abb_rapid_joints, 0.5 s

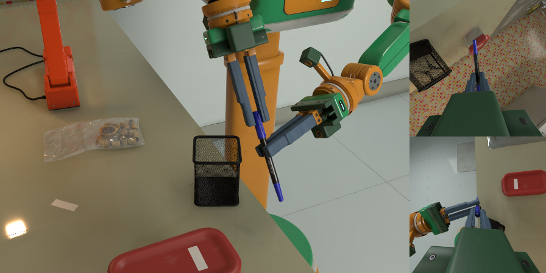R joints 71 80 -50 118 85 -84 46, 394 -275 188, 45 10 -89, -12 -98 -17, 11. L joints 72 -10 -106 57 -114 -10 -16, 419 -265 142, 28 -94 -18, 85 16 50, 9. Torso joints 768. Camera 917 -588 563, -76 33 -56, 40 91 0
T_ROB_R: MoveAbsJ [70.5,80.2,-50.3,118.5,85.1,-84.4,46.0], vmax, fine, tool0;
T_ROB_R: g_MoveTo 10.8;
T_ROB_L: MoveAbsJ [72.2,-10.0,-105.9,56.7,-114.0,-10.3,-15.7], vmax, fine, tool0;
T_ROB_L: g_MoveTo 8.6;
Set_torso [768.4];

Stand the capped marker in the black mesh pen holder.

T_ROB_R: MoveAbsJ [71.2,80.7,-49.6,118.9,86.1,-85.6,46.0], vmax, fine, tool0;
T_ROB_R: g_MoveTo 0.0;
T_ROB_L: MoveAbsJ [72.4,-9.9,-105.7,57.4,-114.0,-11.0,-15.6], vmax, fine, tool0;
T_ROB_L: g_MoveTo 0.0;
